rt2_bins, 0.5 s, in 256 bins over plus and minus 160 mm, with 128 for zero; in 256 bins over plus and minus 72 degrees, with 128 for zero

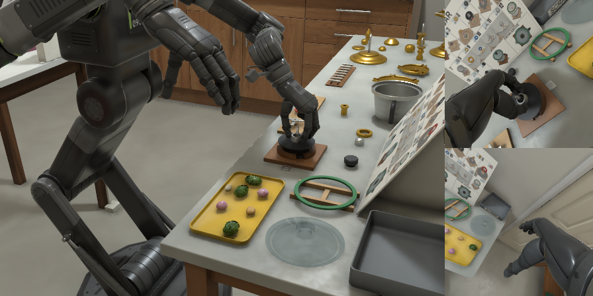R 424 -379 320, 0 0 -100, 100 0 0, 96, tips 15 -12 123, 21 106 124, 4 106 125, -13 107 122, -28 104 102. L 448 72 59, -2 2 -100, -99 13 2, 24, tips 16 -24 125, 24 -62 126, 6 -62 125, -10 -43 56, -22 -41 51. Base. Camera 766 -984 584, -40 80 -46, 90 44 -3

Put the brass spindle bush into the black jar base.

0 128 128 128 128 128 128 0 128 128 128 128 128 128 128 128 128 128 128 128 128 128 128 135 174 149 128 128 126 99 127 142 128 127 110 128 128 111 128 128 130 133 128 129 132 128 128 128
